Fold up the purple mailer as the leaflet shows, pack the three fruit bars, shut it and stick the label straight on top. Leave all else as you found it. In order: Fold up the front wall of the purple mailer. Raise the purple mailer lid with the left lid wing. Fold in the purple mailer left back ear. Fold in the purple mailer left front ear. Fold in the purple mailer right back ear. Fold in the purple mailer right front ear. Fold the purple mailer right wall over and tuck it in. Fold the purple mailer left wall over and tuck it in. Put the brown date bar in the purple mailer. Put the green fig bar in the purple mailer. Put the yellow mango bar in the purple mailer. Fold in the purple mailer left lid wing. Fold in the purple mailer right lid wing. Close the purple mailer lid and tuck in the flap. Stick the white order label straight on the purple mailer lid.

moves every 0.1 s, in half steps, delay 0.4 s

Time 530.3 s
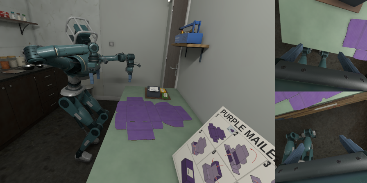C521 R430565459500600500496500400110e364522426 L485587548499600500496500400110e458541616

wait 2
B500498500
B501495500
B502492499
B502489499
B502487499
B503485499
B504483498
B504480498
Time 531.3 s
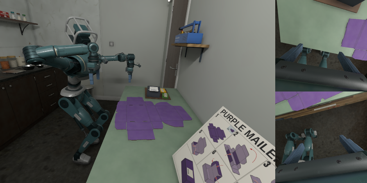C521 R430565457500600500495500400110e364522425 L486587545499600500496500400110e458541615

B504477498
B504475498
B505474497
B505472497
B506470497
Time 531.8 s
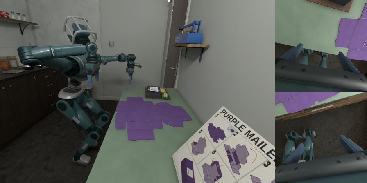C521 R431565448500600500495500400110e364522416 L487587536499600500496500400110e460541606

B506468498
B507466497
B507465497
B507464496
B507462497
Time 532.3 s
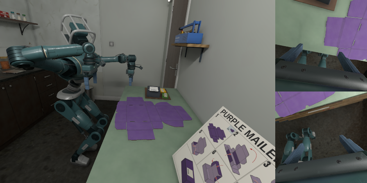C521 R432565432500600500494500400110e365522402 L489587520499600500495500400110e462541591

B507461497
B507461497
B507460496
B508459496
B508458496
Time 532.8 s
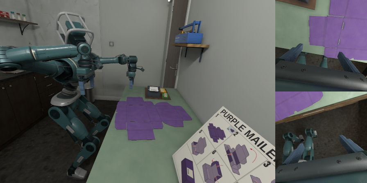C521 R433565412500600500493500400110e366522383 L491587499499600500493500400110e465541571

B508458496
B508458496
B508458496
B508458496
B507459496
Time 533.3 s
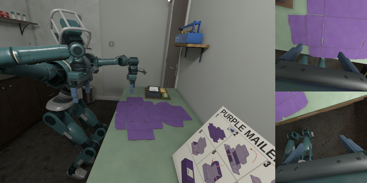C521 R435565390500600500491500400110e367522362 L494587476499600500492500400110e468541548

B507459497
B508460497
B508461496
B507462496
B507463497
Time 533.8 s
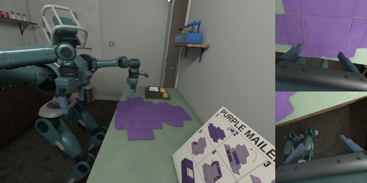C521 R435565367500600500490500401110e367522340 L495587452499600500491500400110e471541525

B507464497
B507465497
B506467497
B506469497
B505471497
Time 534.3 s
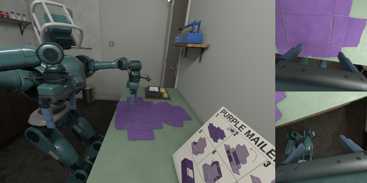C521 R436565346500600500489500401110e367522319 L497587430499600500489500401110e474541503

B505472497
B505474498
B505476498
B504479498
B503481498
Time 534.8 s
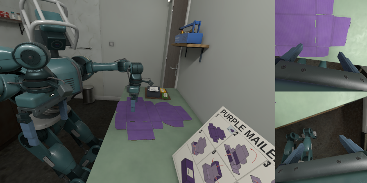C521 R436565328500600500488500401110e367522302 L498587412499600500488500401110e476541484

B503483499
B503485499
B503488499
B502491499
B501493499
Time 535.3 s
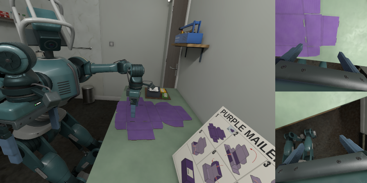C521 R436565316500600500487500401110e367522290 L499587399499600500488500401110e477541471

B500496499
hold
hold
hold
hold
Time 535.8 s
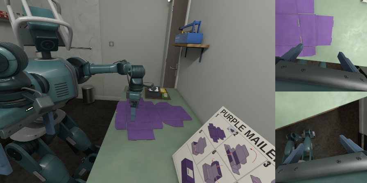C521 R436565310500600500487500401110e367522284 L499587394499600500487500401110e478541465

hold
R503502500500512500460 L503500518500468500490
R504502501500524500460 L507500535500438500500
R504502501500532500460 L508500543500424500500
R506502500500532500460 L508500543500424500500
R504504498500532500460 L508500543500422500500
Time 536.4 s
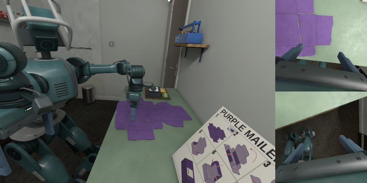C521 R436565310500600500487500401110e367522284 L499587393499600500487500401110e478541465

R506504500500530500460 L509500545500422500500
R504502501500530500460 L508500546500422500500
R506502500500530500460e499478510 L509500547500422500500
R504502501500530500460 L508502549500424500500
R504504501500530500460 L509502547500424500500
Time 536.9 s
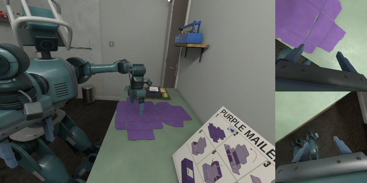C521 R437565310500600500462500408071e367519285 L501587404500600500548500413100e477541474

R506504500500530500465 L509506545500422500500
R504504498500532500500 L508508543500422500500
R506502500501532498500 L506510542500424500500
R504502501501530498500 L508510543500424500500
R504504501500530500500 L508510543500422500500
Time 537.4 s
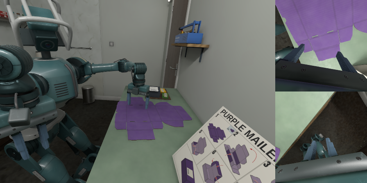C521 R438566310500600500438500422026e367514287 L503587416500600500593500464100e476541485

R506504500500530500500 L509512545500422500500
R506502500500530500500 L509514547500424500500
R504502498500530500500 L509516547500424500500
R506502500500530500500e502478513 L509516547500422500500
R506504500500530500500 L508516546500422500500
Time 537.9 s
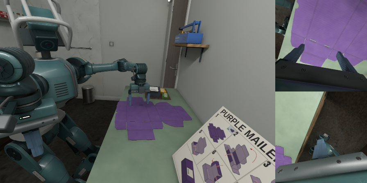C521 R440567310500600500419500442000e368511289 L505590427500600500594500533100e473542495

R504504501500532500500 L508518546500422500500e483500533
R503502500500532500500 L508518543500424500500
R506502500500530500500 L508518541498424499500
R506502500500528500500 L507518538500428500500
R503502500500518500500 L505512525500454500500
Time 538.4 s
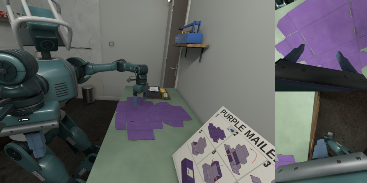C521 R441568310500600500406500466000e369506291 L507594440500600500551500586100e469544504

L502504510500482500500
hold
hold
hold
hold
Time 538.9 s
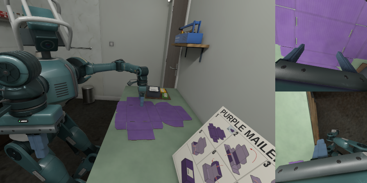C521 R442568310500600500400500491000e370503293 L509598450500600500492500600100e465545510

R501502498503502500500
R501504496507506498500e493518489
R501508493510510495500e489532482
R502512491512512495500e487544476
R505516494514514496500e491552471
R508520497517514496500e495562469
R511524499518514497500e499570467
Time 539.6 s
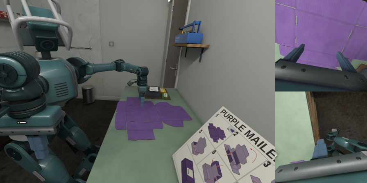C521 R442569310501600502400501493000e369504292 L509598450500600500491500600100e465545510

R516528503520514496500e507580467
R524532512521514497500e516586466
R529534522521512500500e529590469
R535536533521508503500e546592474
R540534542521504503500e558588478
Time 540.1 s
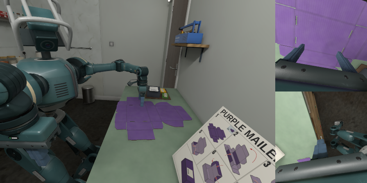C521 R444573308506599515400505505000e367519285 L509598450500600500491500600100e465546510

R547532553519500506500
R551526564513496506500
R553522574510494506500e594562501
R553514579506492505500e599540511
R552506584500488506500e608528518
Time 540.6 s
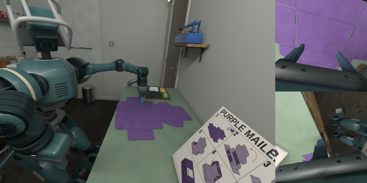C521 R452582315508594534401503515000e376542277 L509598450500600500491500600100e465545510

R550502587493486505500e613522528
R545496586489486504500e614504536
R539492583485486503500e607490541
R533490578482486500500e599480545
R527488570479488497500e589474550
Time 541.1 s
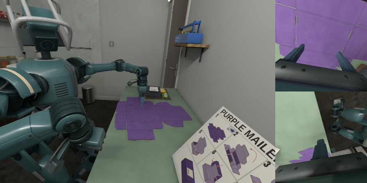C521 R465587334499591541400495509000e401558279 L509598450500600500491500600100e465545510

R523486562477490496500e579468552
R521484555475492495500e566460546
R516488546477492493500e556458545 Le500502500
R513488537480494493500e546464545
R511486530482496493500e534468534
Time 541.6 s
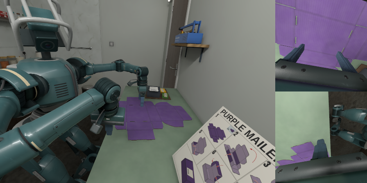C521 R475585355493596526400494497000e429555290 L509598450500600500491500600100e465546510

R509492523484498494500e528474532
R507494516488498495500e519476524
R504496511493498496500
hold
hold
